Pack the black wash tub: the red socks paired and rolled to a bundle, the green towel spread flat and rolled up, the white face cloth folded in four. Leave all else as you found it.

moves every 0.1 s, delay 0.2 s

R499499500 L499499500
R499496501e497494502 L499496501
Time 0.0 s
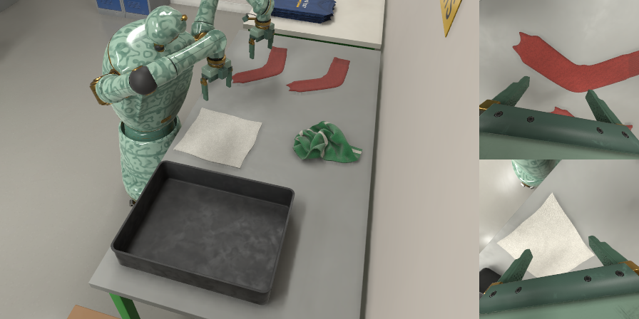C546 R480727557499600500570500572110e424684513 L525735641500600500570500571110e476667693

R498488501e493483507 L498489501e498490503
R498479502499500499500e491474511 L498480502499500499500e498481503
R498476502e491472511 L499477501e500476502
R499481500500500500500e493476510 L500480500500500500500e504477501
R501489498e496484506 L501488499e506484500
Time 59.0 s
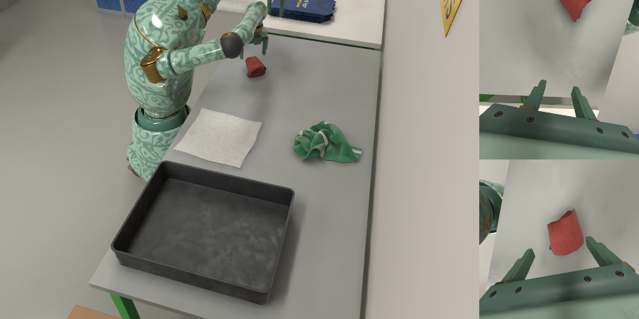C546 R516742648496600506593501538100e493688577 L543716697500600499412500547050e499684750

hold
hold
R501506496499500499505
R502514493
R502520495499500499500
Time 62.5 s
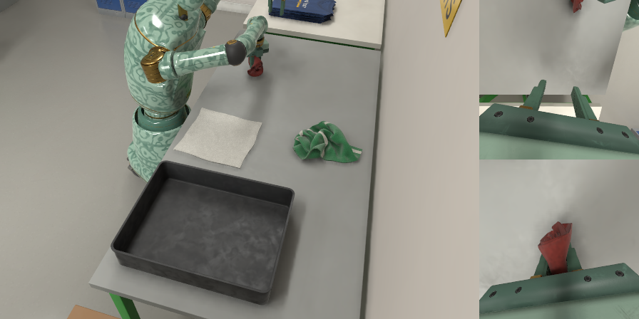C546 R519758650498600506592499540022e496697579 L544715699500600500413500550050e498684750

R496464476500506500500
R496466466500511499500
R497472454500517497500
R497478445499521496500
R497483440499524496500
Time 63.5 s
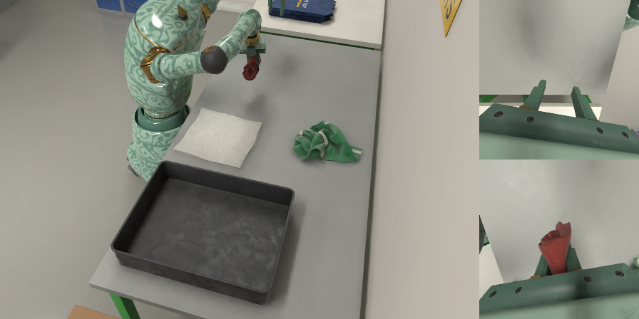C546 R516731605512599505598489485022e479681540 L544715699500600500413500550050e498684750

R490488436499524497500
R488490437499523497500
R486491437499523497500
R485492437499523498500
R483493438499522498500
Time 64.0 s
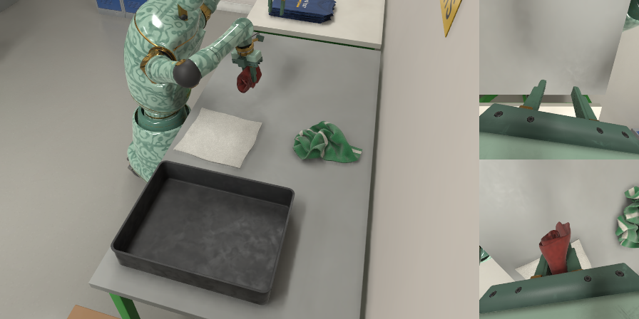C546 R512725572519598498582483445022e458681519 L544715699500600500413500550050e498684750

R480494438499521499500
R478496439499520499500
R478497439499519499500
R476498439499519500500e466521488
R474499439499519500500e469524490
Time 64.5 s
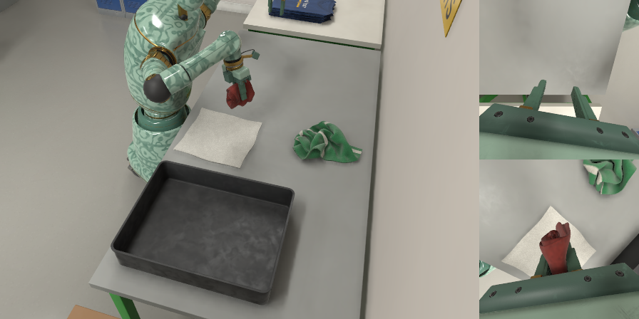C546 R502722540520598491555481419022e435687507 L544715699500600500413500550050e498684750

R473500440499518500500e470522493
R472500440499518500500e473521495
R472500441499518501500
R472501441499518501500
R472501441499517501500
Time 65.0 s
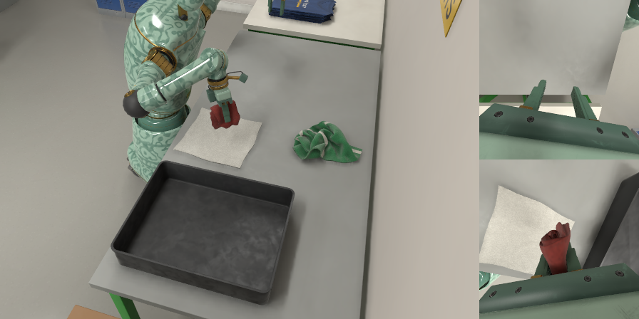C546 R489722508517597485527481405022e417699502 L544715699500600500413500550050e498684750

R472501441499517501500
R472500441499518501500
R471500441499518500500
R471500441499517500500
R472500442499517501500
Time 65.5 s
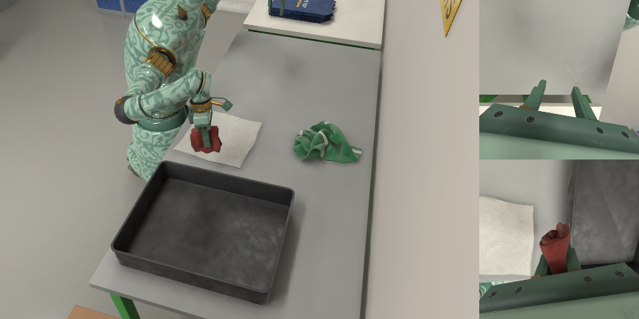C546 R475722477511598482496482402021e409706502 L544715698500600500413500550050e498684750

R477501453499514501500
R482500465498511501500
R489500480
R496499492
R499499498499501500500
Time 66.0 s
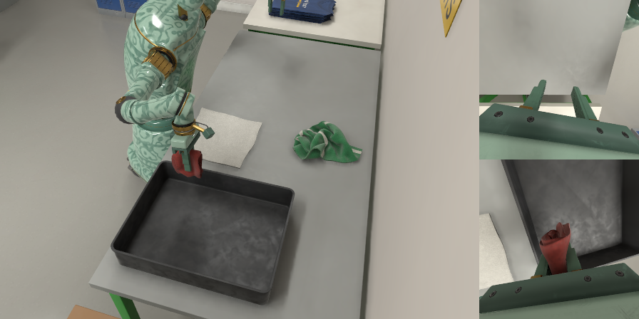C546 R464722453507598479473482405021e410706502 L544715698500600500413500550050e498684750

hold
hold
hold
hold
R500499500
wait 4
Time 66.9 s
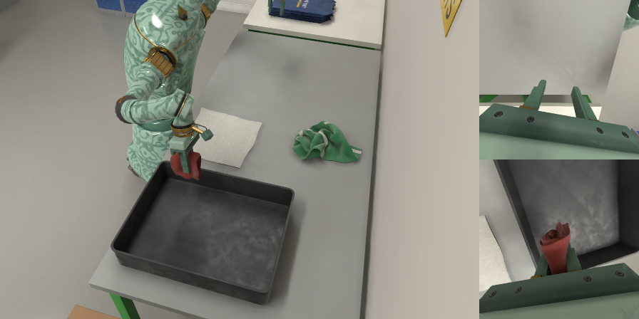C546 R463722452506597478472481406021e410705502 L544715698500600500413500550050e498684750

R501509500502500500500
R503520499504500501500
R504531497506501502500
R505538497507501502500
R505541498508500502500
R504541498508500502500
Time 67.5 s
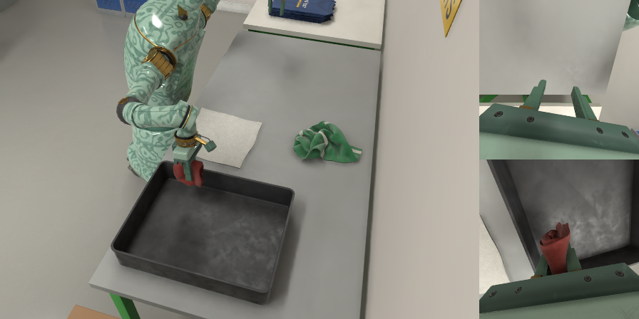C546 R465732451504599485472487405021e411706501 L544715698500600500413500550050e498684750

R502537496507500501500
R500532493504500500500
R498526491502500500500
R497520490
R497516491
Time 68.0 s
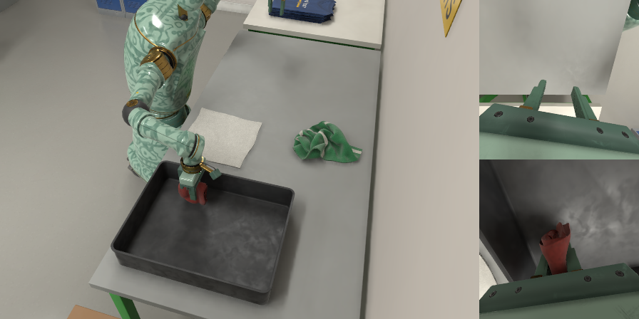C546 R467752448501600497472497404021e415709501 L544715698500600500413500550050e498684750

R497511493
R498506495
R499502497
hold
hold
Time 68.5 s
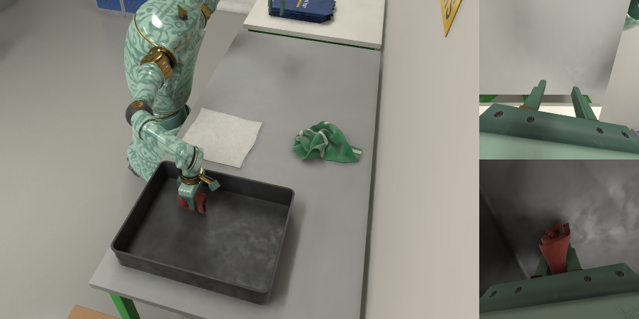C546 R466759444501600497472497404022e418710501 L544715699500600500413500550050e498684750

R499501500
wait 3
R499500500500500500506
R498500500500500500522
hold
R500498500500500500516
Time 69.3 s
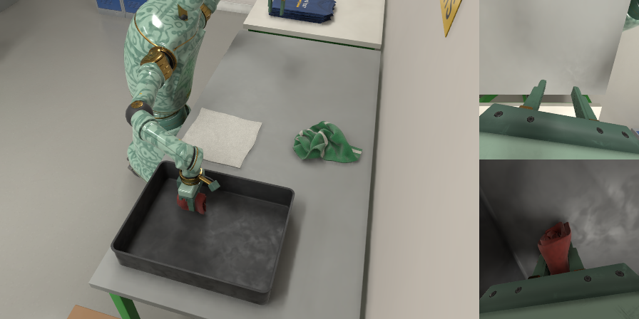C546 R466759444501600497472497404041e418710501 L544715699500600500413500550050e498684750

hold
R499498500500500500516
R499498500
R500495500500500500507
R500483500499500500500
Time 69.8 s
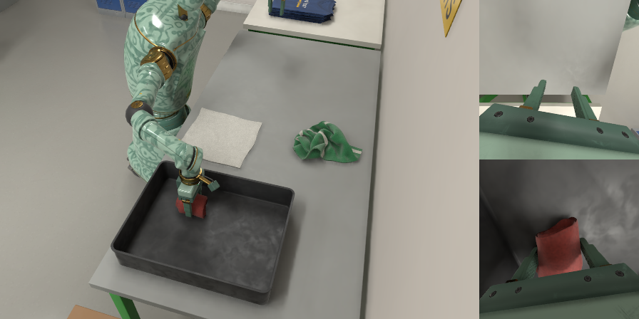C546 R465759444501600497472497404076e418710501 L544715698500600500413500550050e498684750

R501469501497500499500
R503459502496500499500
R507454502496500499486
R516455502496500499500
R522458502496500499485
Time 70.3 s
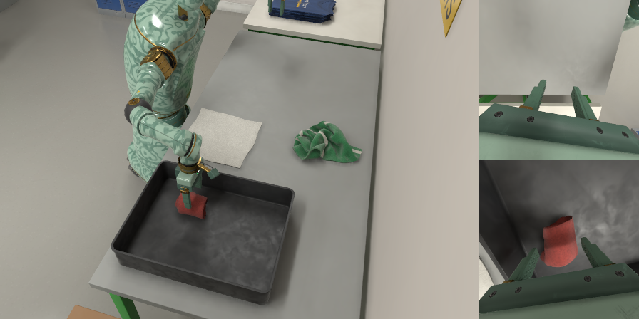C546 R466745444503600493472494404083e417707501 L544715699500600500413500550050e498684750

R522466502
R517475502498500500500
R509487501
hold
hold
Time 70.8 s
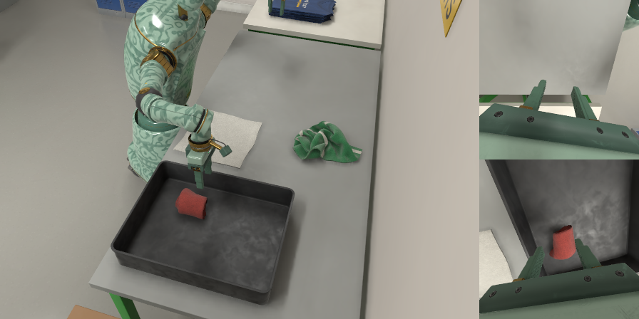C546 R476727446504599487472489405060e428698503 L544715699500600500413500550050e498684750

hold
R510500510500500499500
R522500521500500498500
R533500533500500497500
R540500541500500496497
R543500544500500496500
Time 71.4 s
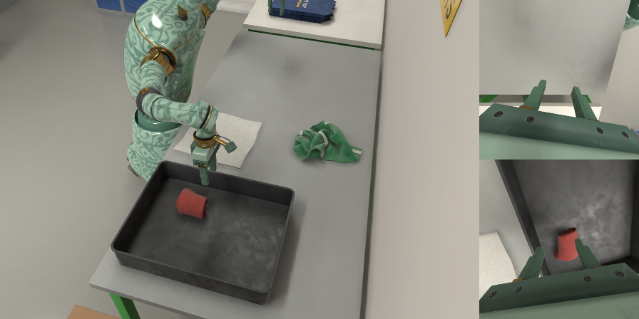C546 R481727450505599487472489405060e428698503 L544715698500600500413500550050e498684750

R544501545501500495500
R544501545501499495500
R544501545501499496500e520497504
R545500545501500496500e523495507
R545500545501500495500
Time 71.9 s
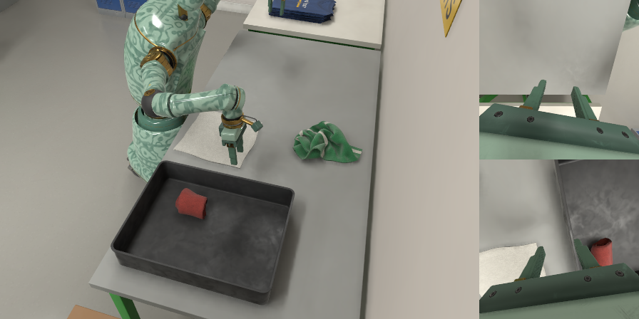C546 R503727472512598487472491405057e433699503 L544715698500600500413500550050e498684750

R544501545501499495500
R544501545501499496497
R545500545501500496500
R545501546501500495500
R543504545500499495500
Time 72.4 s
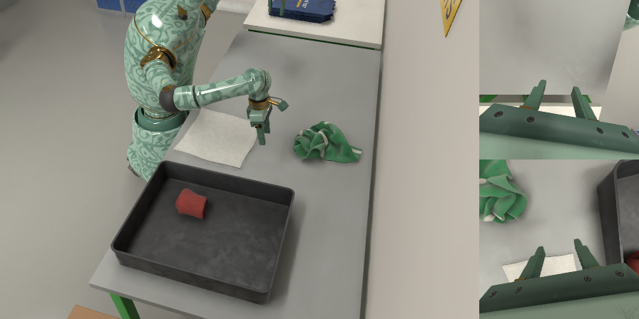C546 R526728496518598488472494404054e448698508 L544715698500600500413500550050e498683750

R544506544500499496500
R544508544501500496500
R543512544501500496500
R543515543500499495500
R542516542500499495500
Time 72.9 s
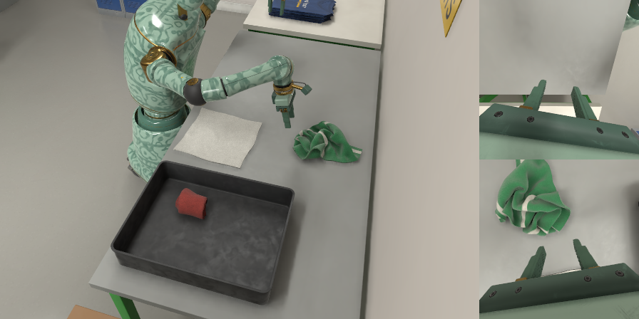C546 R550730520524596489472496404054e468698519 L544715699500600500413500550050e498683750

R542518542500500496500
R540518541500500496500
R534516535500500496500
R525512525
R514505513
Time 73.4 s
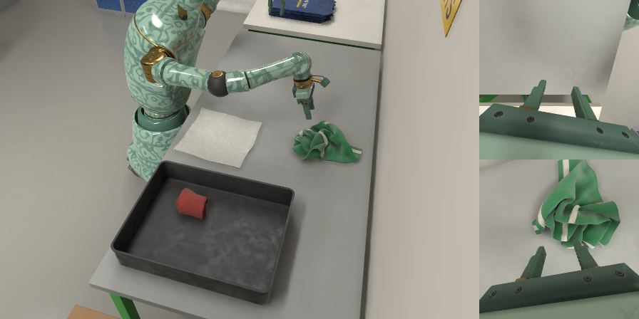C546 R572739543530595490472499404054e486703538 L544715699500600500413500550050e498683750

R504501504499500498500
hold
hold
R501501500
R505511500500499498500
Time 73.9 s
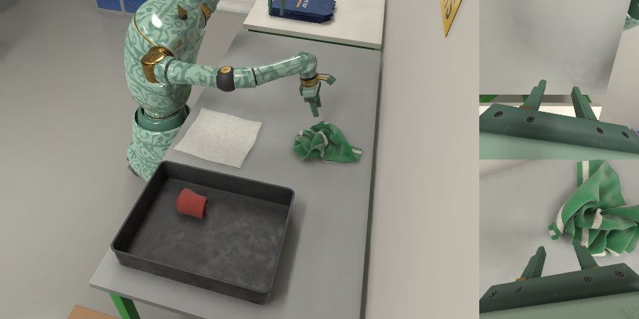C546 R579743550533594490472499404054e490705547 L544715698500600500413500550050e498683750

R508522500500499496500
R510528499499499496500
R510528500499500496500
R509524501499500496500
R507518500499500497500
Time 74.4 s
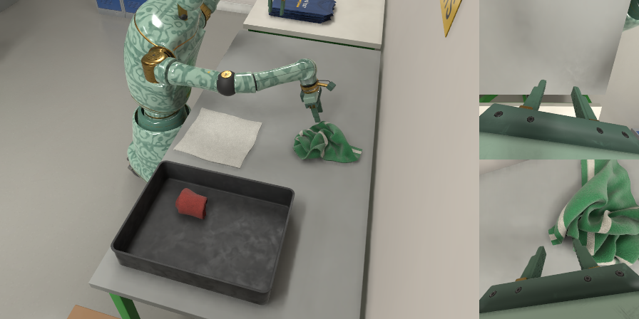C546 R582751550537592489473500404054e491710547 L544715698500600500413500550050e498684750

R504510500500500498500
R501504500
R501502499
R500502499500500500486
hold
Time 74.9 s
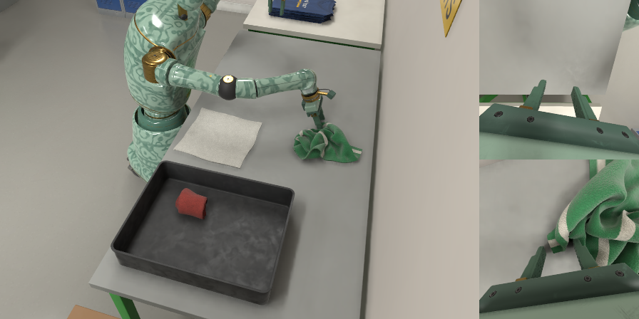C546 R586760550541591489473501404054e491716548 L544715699500600500413500550050e498684750

R499500499500500500486
R499499498
R500500498500500500490
R500501498500500500490
R500502499500500500492
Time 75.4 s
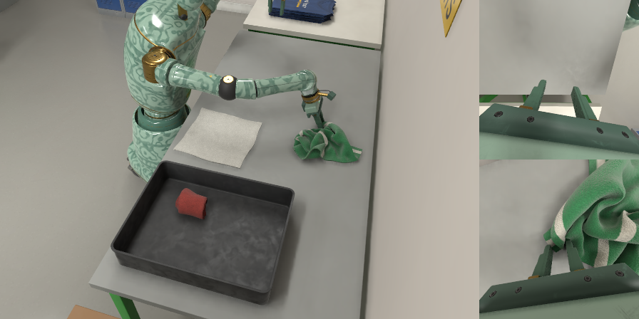C546 R586760550541591489472501404027e492716548 L544715699500600500413500550050e498684750

R500502498500500500492
R500502498500500500495
hold
R500503499
hold
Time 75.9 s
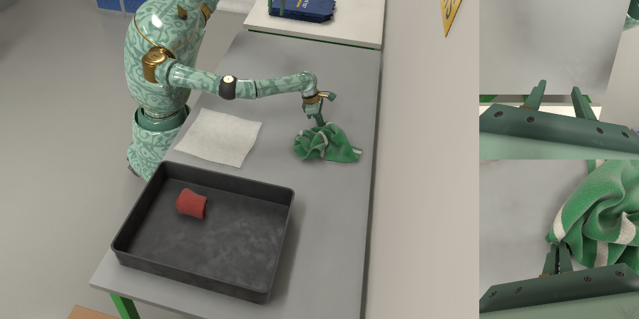C546 R586761549541591489473501404004e492716549 L544715699500600500413500550050e498683750

hold
R499495501
R497487503
R495477507 L500499499500501500500
R493471512500499500500 L500499498
R488474522500498500500 L504500493500503500500
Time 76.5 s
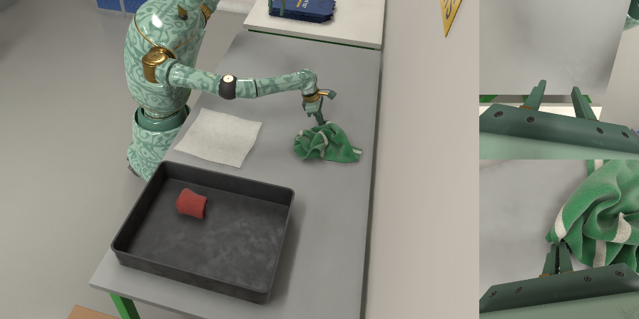C546 R586758550540591489472500404004e492715548 L544715698500600500413500550050e498684750

R483480532500497501500 L508501488500505499500
R479485538500496502500 L510501485500507499500
R478486541501496502500 L511501484500507499500
R478488542501496502500 L511502483500507499500
R478489542501496502500 L512502483500507498500
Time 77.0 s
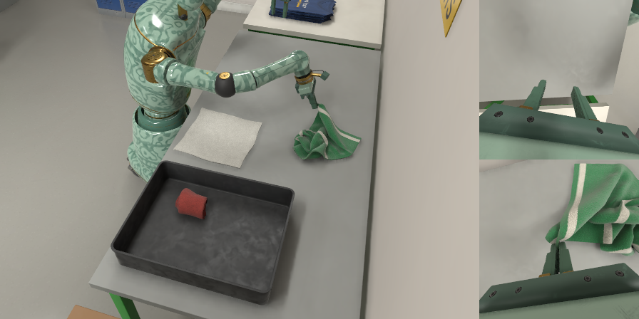C546 R578747565540591490477500403004e489709544 L548716693501600500418501557050e501682747

R477491543500496502500 L512501481500508498500
R477494543500497502500 L514501480500509499500
R477498543501497502500 L515502478500510499500
R478502543501496502500 L517502475500510498500
R477505543500496502500 L518502473500511498500
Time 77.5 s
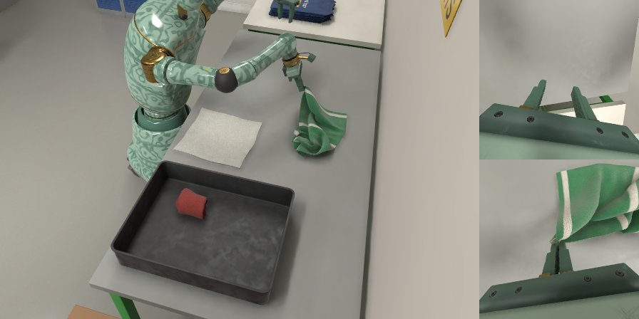C546 R566742587538592493483499401004e489705545 L555717683502600500427502569050e508680738

R477507542500496502500 L518503472500511498500
R477508542501496501500 L519503472500512498500
R478509542501496501500e508508517 L520502472500512498500
R478510542501497502500 L520502471500512498500
R478510541500497502500 L519502472500512498500
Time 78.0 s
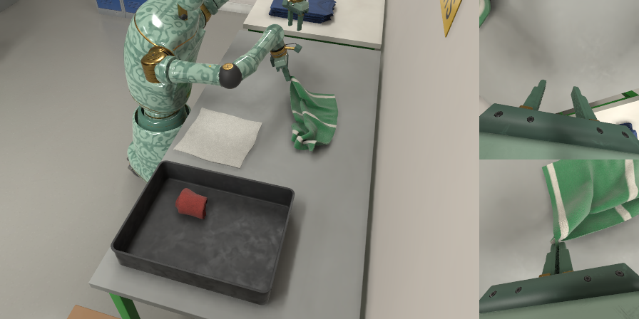C546 R554746609536593496490499401004e492705552 L565719668505600500443503582050e515679724

R478510539500497501500 L517502475500511497500
R480511537 L515501478499510497497
R482514533501498500500 L513501482499508498497
R484515528 L510501486500506499500
R487513522 L506500489500504499500
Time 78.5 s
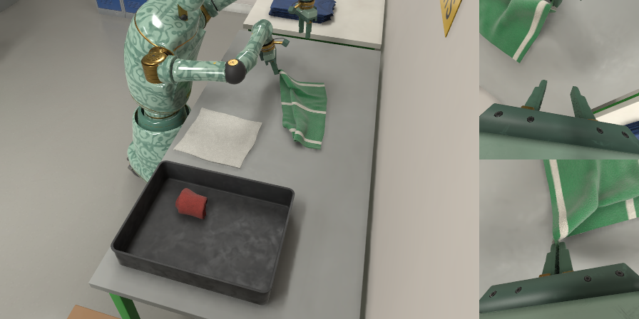C546 R543752630535594497494499400004e496708563 L575720655507600498461504592047e521679707

R491509516 L504500493500503499500
R495505510 L502500497
hold
hold
hold
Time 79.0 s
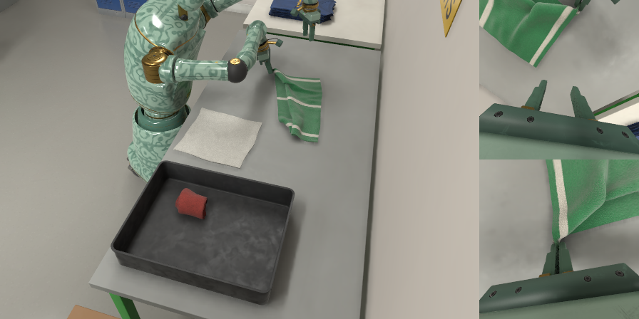C546 R538758638534594498495499400004e497712570 L578721650508600498467504594047e522680701

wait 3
L503507492501502499500
L507517484501505498500
L511527475502508497500
L513532470503510496500
L514535467503511495500
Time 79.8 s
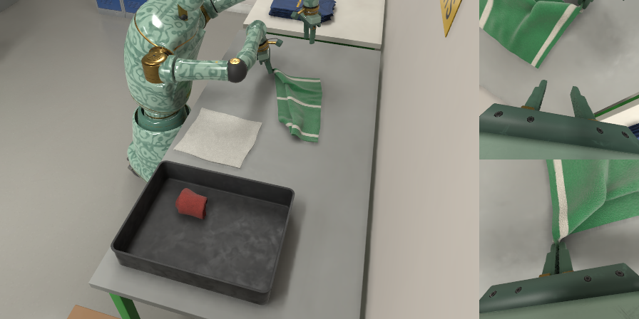C546 R538758638534594498495500400004e497712570 L579724647509600499470504595047e523682698

L514534468503511495500
L512529473502509496500
L509521480502507497500
L505511489501504498500
hold
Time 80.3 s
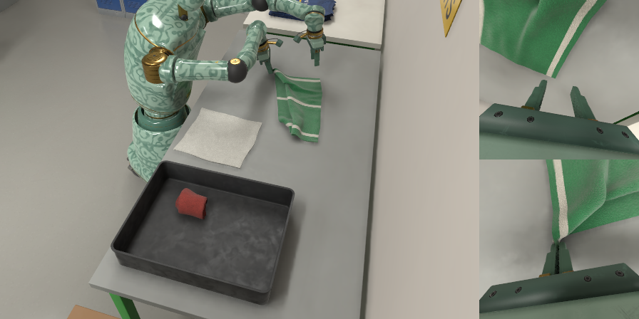C546 R538758638534594498495500400004e497712571 L587742631515599501488500599047e526693680

hold
hold
L500501500
L502511500499500499500
L504523500498500499500
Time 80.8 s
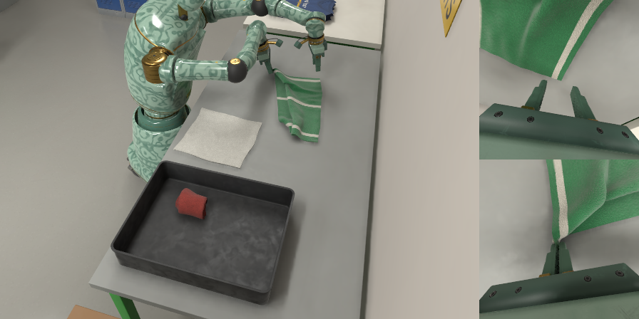C546 R538758638534594498495500400004e497712570 L588745628517599502492500600047e525696676

L505529501498500500500
L505527501498500500500
L503522500
L502517500499500499500
L502510500
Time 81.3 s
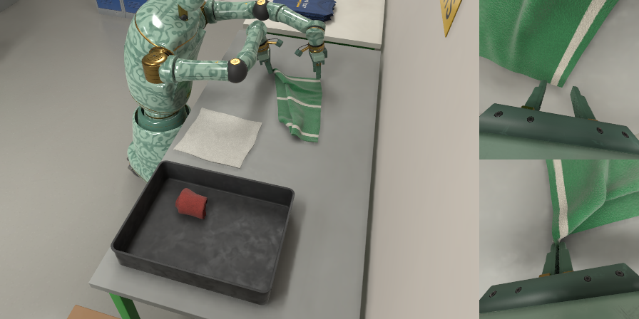C546 R538758638534594498495500400004e497712570 L590756628517598499492502600047e527702678

L501505500
L500502500
L499502500500500500489
L500501499
L500500498500500500484
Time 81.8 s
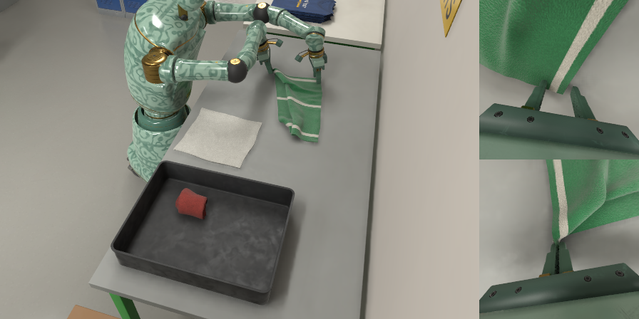C546 R538758638534594498495500400004e497712570 L591762628518598498492503600047e528705678

L500501498
L499502498500500500490
L499502497500500500490
L500502497500500500493
L500502497500500500493
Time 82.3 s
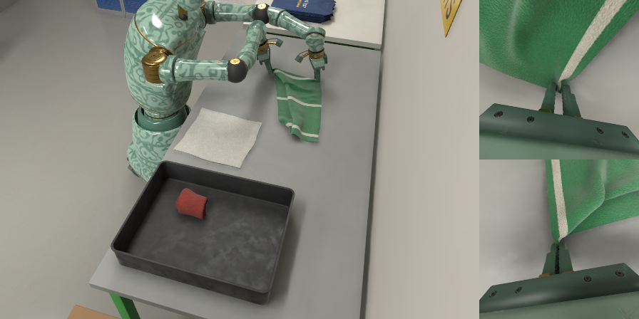C546 R538758638534594498495500400004e497712570 L592762627518598498492504600014e527706677

L500502498
hold
L499503499
hold
hold
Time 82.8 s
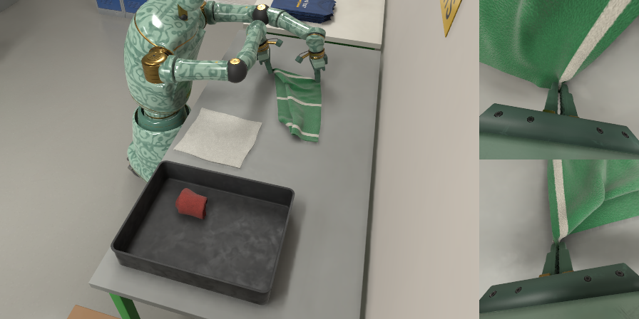C546 R538758638535594498495500400004e497712570 L592762626518598498492504600006e527706675

R500492500 L499494499
R500482499 L500484499
R502470495498497500500 L501470501499498499500
R504463488496494500500 L502460503497495497500
R509460478493490499500 L505456506495491495500
R514460469491486498500 L508456508493488494500
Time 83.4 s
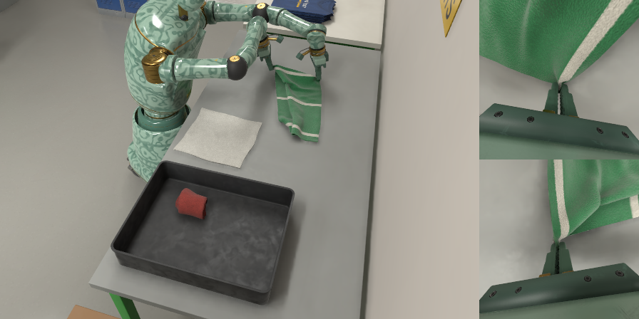C546 R539751637535594498497499400004e497707570 L592756626519598498491504599006e526703675

R516460464490484498500 L510456509492487493500
R516460463489484498500 L510456509492487492500
R516461464488484497500 L510457509492487492500
R518460464488484496500 L510456508491486491500
R519459466487485495500 L509456506490486491500
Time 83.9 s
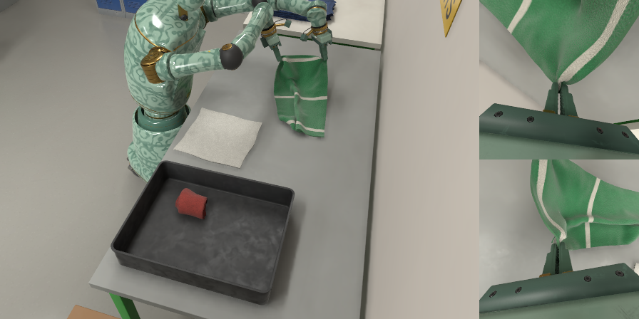C546 R546730622539592492521483404003e492690562 L596733630531595491472518594006e525691683

R520458466487485495500 L508455504489487491500
R521457468486486494500 L508456503489488490500
R523457468486487492500 L508456501488488490500
R524456470486488490500 L507456499487488490500
R525456471485488489500 L506456497486488489500
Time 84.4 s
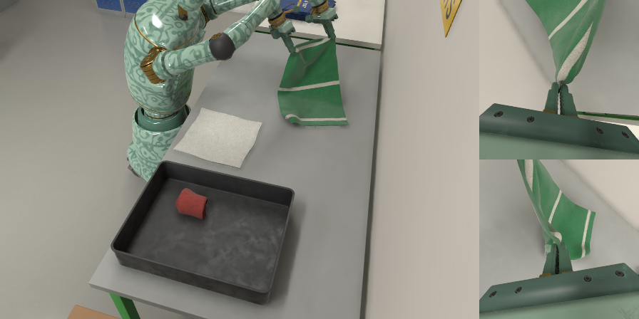C546 R557708603550585484544459420003e485677557 L602709633549585484455541579006e523682689

R526456472485489489500 L506455496486489488500
R526455473485489488500 L506455497486489488500
R526455473485489488500 L506455496485489488500
R526455473485489488500 L505454496485489488500
R526456474485489488500 L506455495486490488490
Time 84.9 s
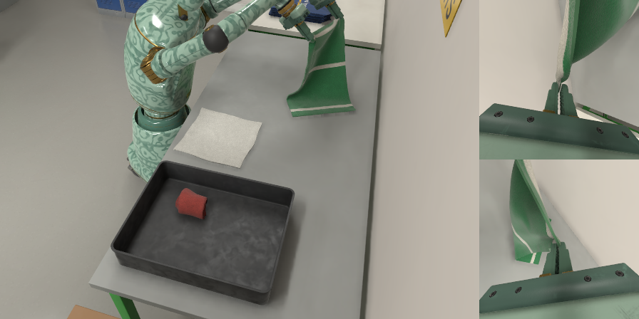C546 R570685588569569477549433445003e480670557 L605686632569569477451567555006e520676692

R526456475485490487500 L507456494486491487500
R526458475486493487500 L508458492487492487500
R526459476487494486500 L509459491487493486500
R527460476487496485500 L510460489487495485500
R526462478488497485500 L511462488488496485500
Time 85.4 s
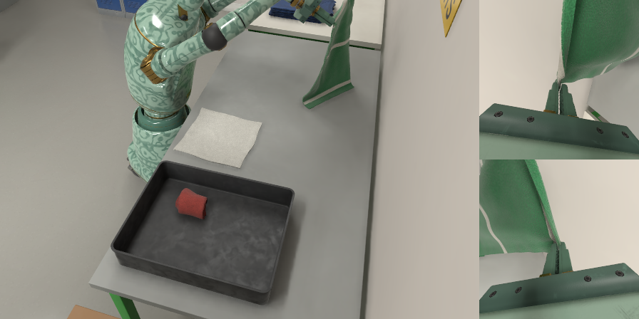C546 R585661574585546475540412474003e480669559 L609663628585546475461588526005e517671687

R523468482489498487500 L510468489490497487500
R516476486492499490500 L507476492493497490500
R509487492496499494500 L504486497496498494500
hold
hold
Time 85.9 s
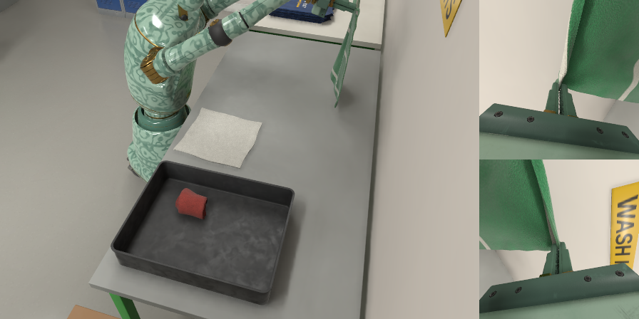C546 R597644564595520475520402494003e485672571 L613645622594520474480598506004e514671676

hold
L500500502
hold
hold
R494508501501501501500 L496508505501499501500
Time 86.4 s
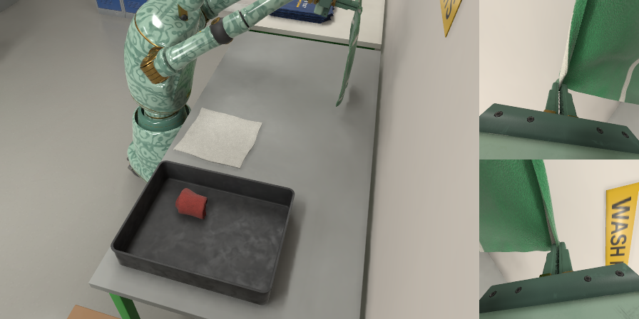C546 R598642563595518475517402496003e485672574 L614644621595518474483598504004e514671675

R489519503501501503500 L491518507502499503500
R481533504503501507500 L483530508503500507500
R474541506504500511500 L476540510503500511500
R468543508505500515500 L469543512504499515500
R464544509506500517500 L465544512505499518500e501500528
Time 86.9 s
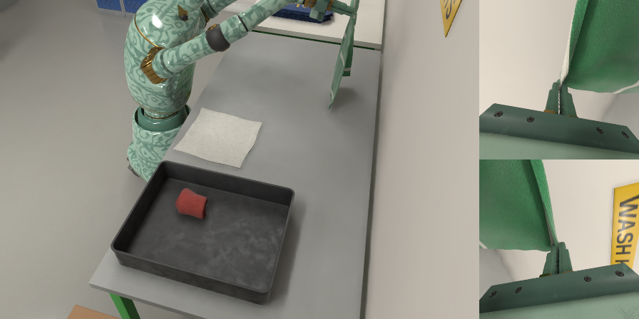C546 R594650564594522474522403494003e482672559 L610651622594523475478597506004e516671686

R462544509506501518500e488500477 L464544511505499518500e499500524
R462545510505501517500 L463545512505500518500
R462546511505501516500 L462546512505500517500
R461546511505501515500 L461546512505500516500
R460545511505500515500 L461546512505499515500
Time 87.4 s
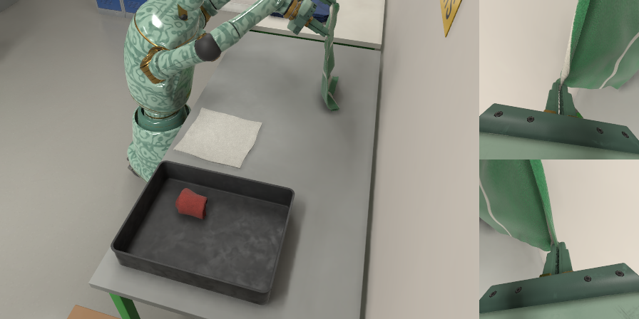C546 R576672569584549477547413487003e474671543 L592673628584548477453587512004e516670702

R460545512505500515500 L461546512504499515500
R459546512504501514500 L460546512504500515500
R459546512504501514500 L460546512505500514500
R460545511504500514500 L460546512505500514500
R460545511504500514500 L460545512505500514500
